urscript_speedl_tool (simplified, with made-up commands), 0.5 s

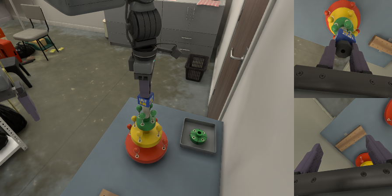R -307 280 227, 0 100 0, 79 0 61, 94. L -7 339 420, 0 100 0, -14 0 -99, 33. Base. Camera 1429, 0 67 75, 100 1 0

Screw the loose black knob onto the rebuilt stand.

right: speedl(in_tool([0.000, 0.000, 0.000, 0.00, 0.00, 0.00]), a=5)
right: rq_move(0)
left: speedl(in_tool([0.000, 0.000, 0.001, -0.01, 0.00, 1.96]), a=5)
left: rq_move(185)
set_base([0.000, 0.000, 0.000])
